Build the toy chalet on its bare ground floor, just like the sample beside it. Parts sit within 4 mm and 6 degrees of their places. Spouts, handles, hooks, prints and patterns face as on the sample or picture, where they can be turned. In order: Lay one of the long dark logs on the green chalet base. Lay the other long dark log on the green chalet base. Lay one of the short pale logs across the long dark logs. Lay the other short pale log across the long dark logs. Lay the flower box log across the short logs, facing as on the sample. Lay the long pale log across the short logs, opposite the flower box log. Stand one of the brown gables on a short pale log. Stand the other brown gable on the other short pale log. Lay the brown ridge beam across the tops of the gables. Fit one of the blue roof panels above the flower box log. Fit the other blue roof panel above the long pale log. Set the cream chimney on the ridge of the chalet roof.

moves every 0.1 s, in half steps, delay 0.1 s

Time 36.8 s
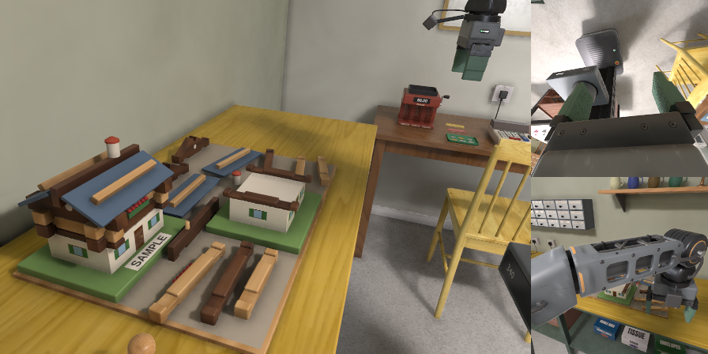C526 R616535461499600501526500597094e657494387

hold
B504500499
B513500497
B526500495
B538500492
B548500490
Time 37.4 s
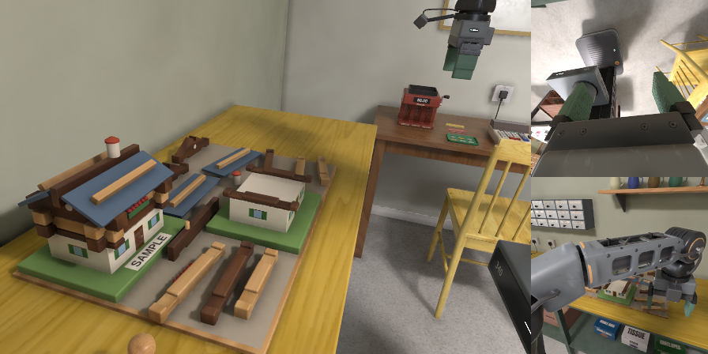C526 R607535465499600501527500596094e647494390

B555499488
B560499487
B562499488
B561499489
B556499490
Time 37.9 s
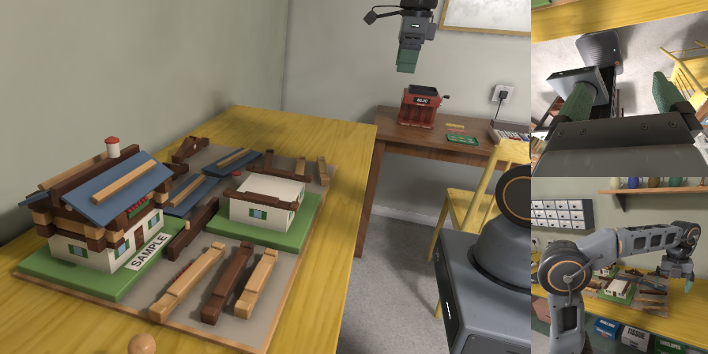C526 R580536477500600501532500595094e617494401

B550500491
B540500493
B529500493
B517500496
hold
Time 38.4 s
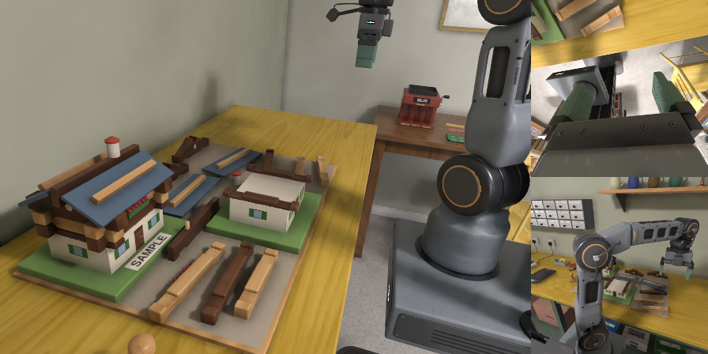C526 R563536485500600500534500594094e598494408

hold
hold
hold
hold
hold
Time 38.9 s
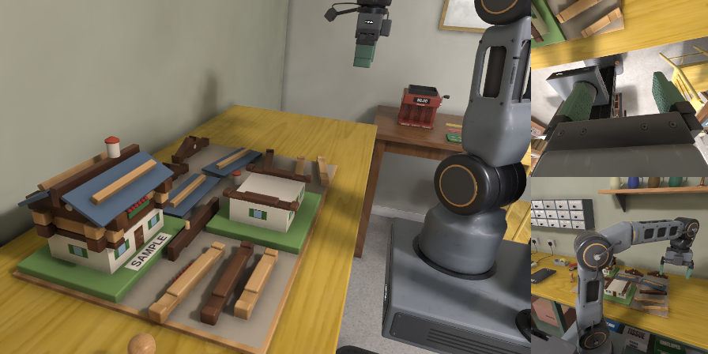C526 R563535485499600501534500594094e598494408

R480510499500506500460
R458524499500514500460
R436542497500526500460
R418558496500538500500
R410570497500548500460
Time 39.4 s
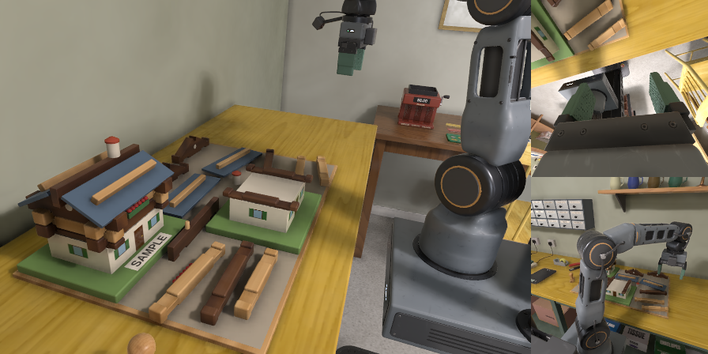C526 R550544484500600500552500586076e595495412

R410578497500556500465
R414584496501560502500
R417586494501562502500
R420588495501562502500
R422592498501562502500
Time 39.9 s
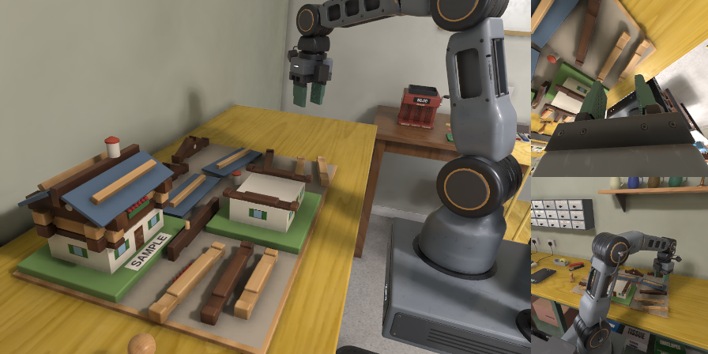C526 R527567483500600501589500545041e582499421

R424594497501560502500
R428594497501556502500
R441592498501548502500
R457586500501538502500
R474568500501526502500
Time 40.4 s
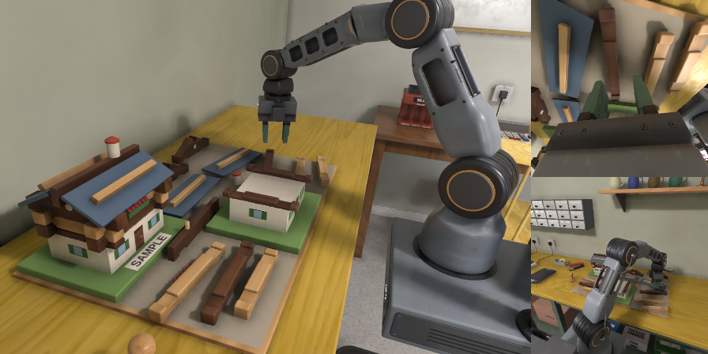C526 R509593482500600501600500498041e568509430

R488546500500516500500
R497522499
R500508500
hold
hold
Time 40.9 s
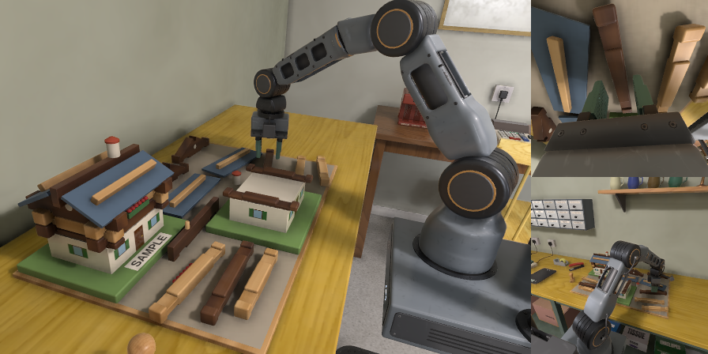C526 R508599482500600501600500491041e565511432

hold
hold
R500510500499500503500
R500524500
R500530500
R500530500
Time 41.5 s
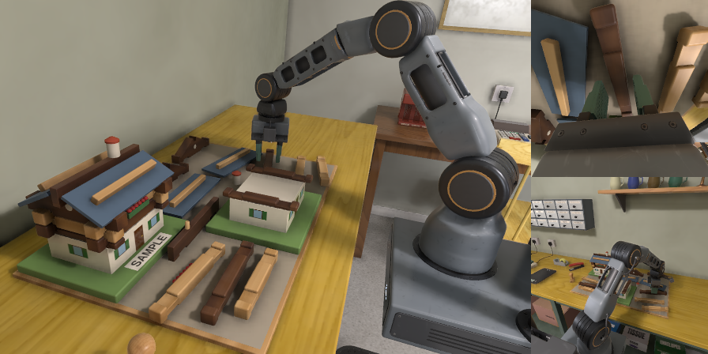C526 R508603482499600500600501491041e564512433

R500524500
R500516500
hold
R500502500
R500500500500500500460
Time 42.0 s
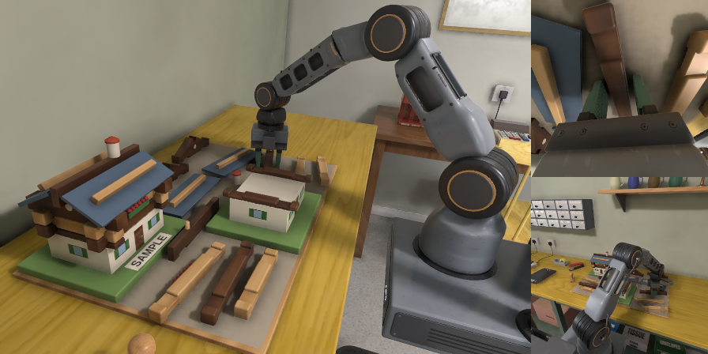C526 R508607482499600501600501491041e563513434

hold
hold
hold
hold
hold
hold
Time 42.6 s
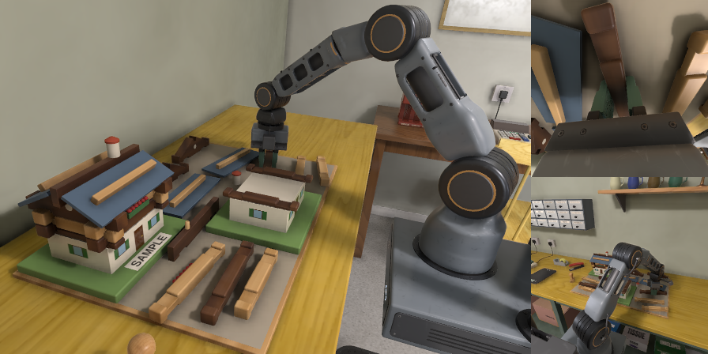C526 R508607482499600500600501491022e563513434

hold
R502478499500502500500
R499452496
R496422479500504500500
R490404459500508500500
R485408429500512500500
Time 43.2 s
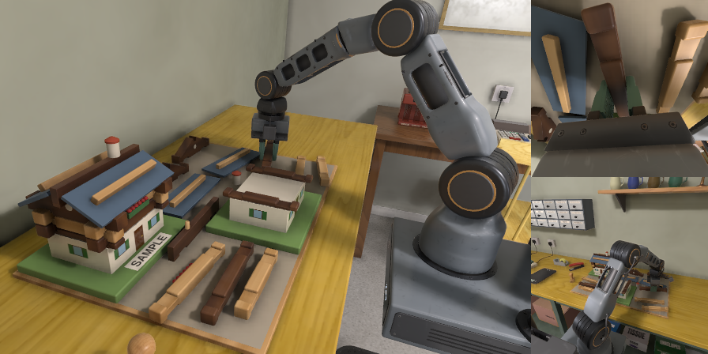C526 R507594479499600501599501488022e568508428

R480428403499514498500
R476452387499514498500
R472468377500514500500
R473478374500514500500
R472486377497512499500
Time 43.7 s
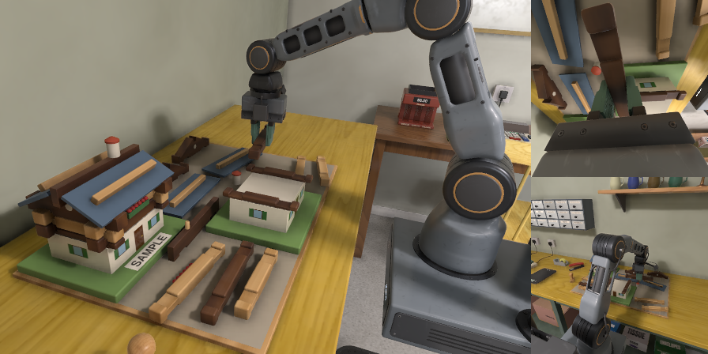C526 R500579450499600501597501475022e573500413

R474502388497510499500
R478518404498510501500
R487532439
R494536473500504500500
R497526492
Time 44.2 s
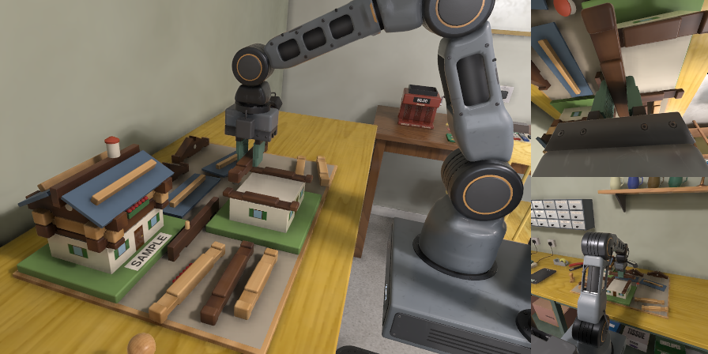C526 R495582426499600500594501467022e572500407

hold
hold
hold
hold
R502506499
R503512501
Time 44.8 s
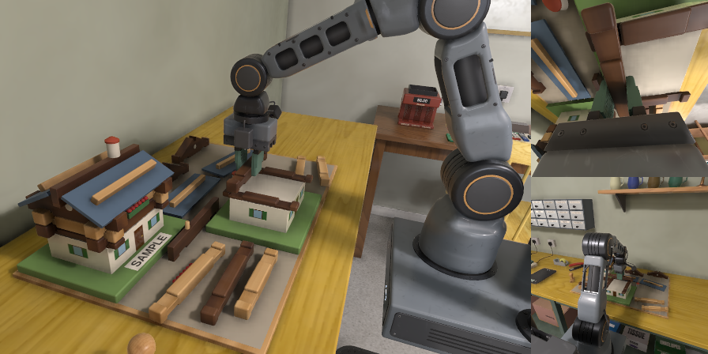C526 R495585425499600500594501466022e571501407

R501516502
R500516500
R500514500
R500512500
R500510500
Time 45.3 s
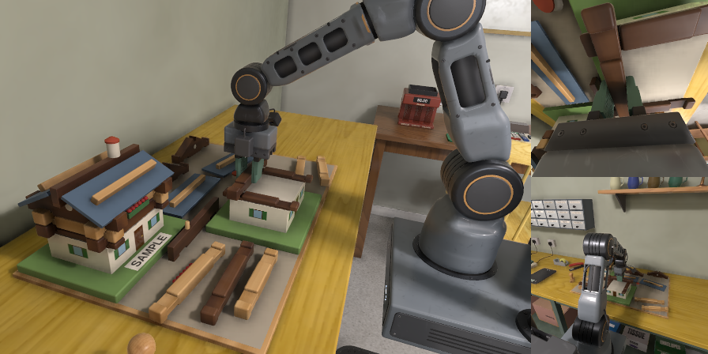C526 R495589425499600500594501466022e570501408

R500506500
hold
hold
R500502500500500500515
hold
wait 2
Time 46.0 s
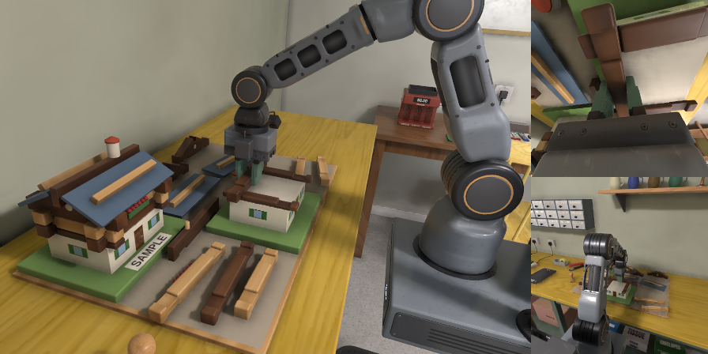C526 R495590425499600500594501466029e569501408

hold
hold
R500488500
R502468499
R499452477
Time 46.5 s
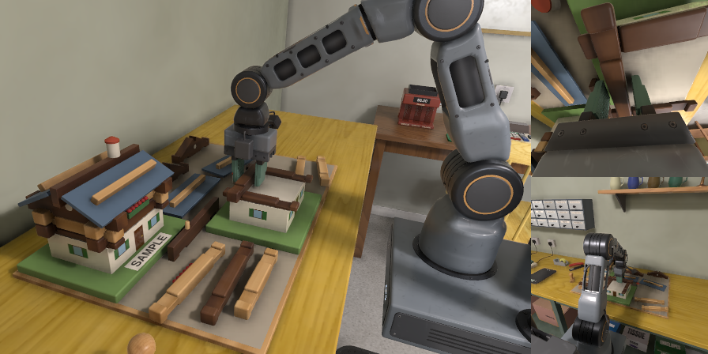C526 R495588425499600500594501466037e571501407

R495448441500498500497
R490464408
R489492388
R488512379499498498500
R488518376
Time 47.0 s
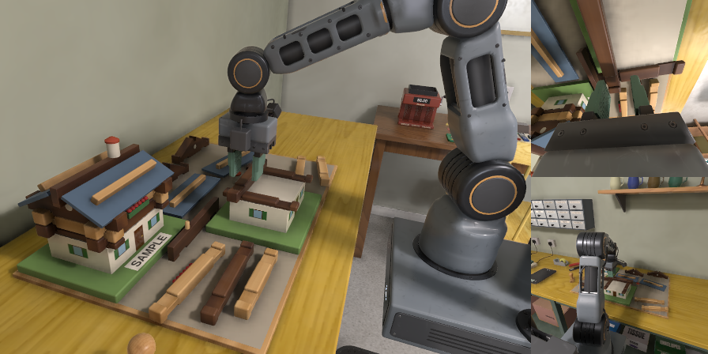C526 R493580403499600501595501467034e572500400

R488524376498498501500
R489532378498498501500
R491546396498498501500
R492560422
R493564449
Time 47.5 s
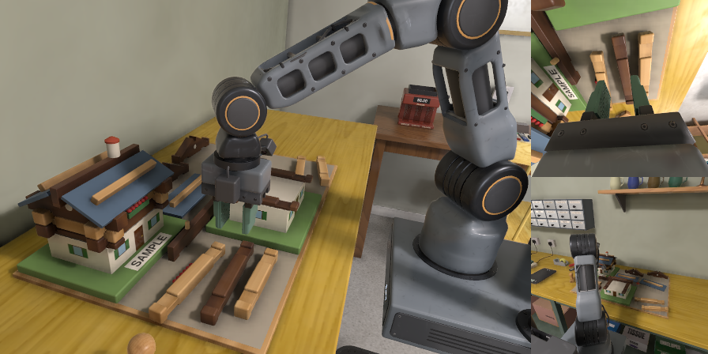C526 R490589372499600500595501469034e564504390

R496556476
R500536493
hold
R500502500500498500500
hold
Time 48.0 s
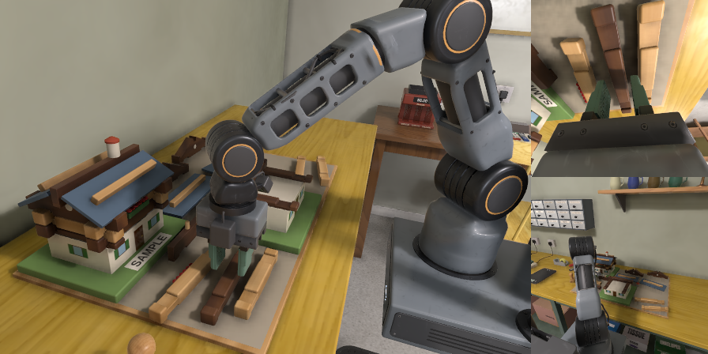C526 R490599367499600500595501469034e561507388

R500500500
R500506500
R500516500
R498526501
R498528501
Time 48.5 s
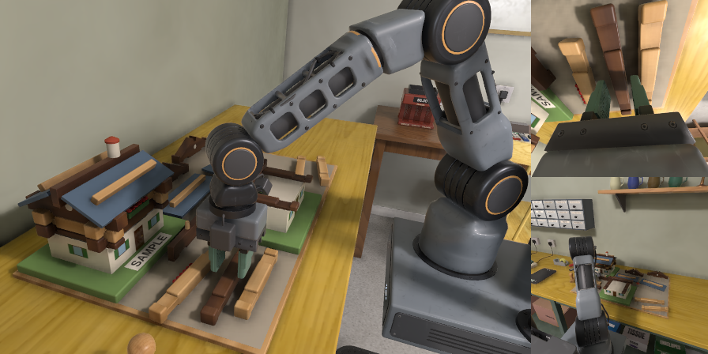C526 R490602367499600500595501470034e559508387

R500526500
R500520500
R502512499
hold
R500500500
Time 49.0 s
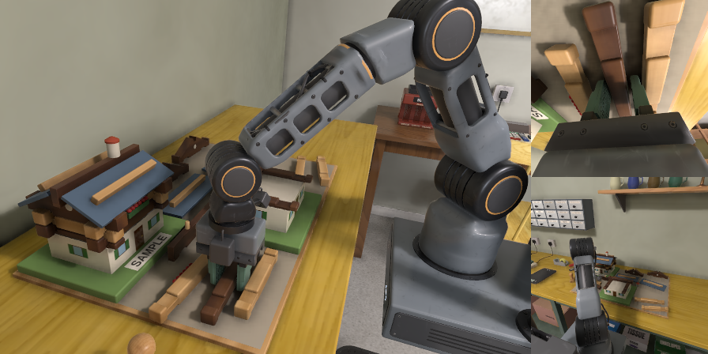C526 R490607367499600500595501470034e557509387

R500500500500500500466
hold
R500500500
hold
hold
hold
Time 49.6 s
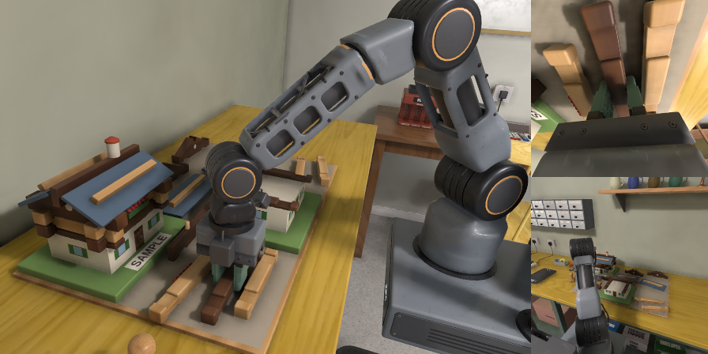C526 R490607367499600500595501470022e557509387

hold
hold
R501476502
R502450503
R506420513
R515400526499502498500
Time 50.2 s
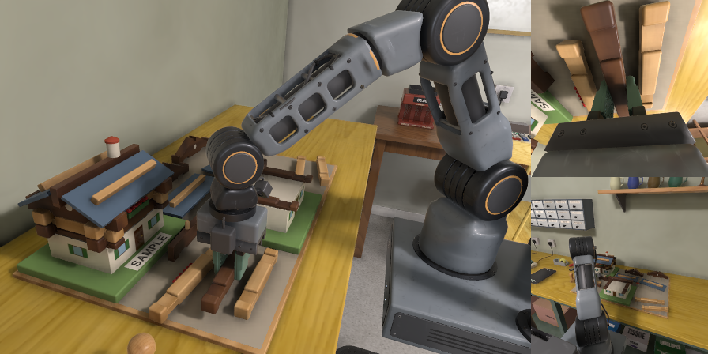C526 R490597368499600500595501470022e562506389

R531400554
R545420580500502500500
R556450600
R562478610502502499500
R566496615
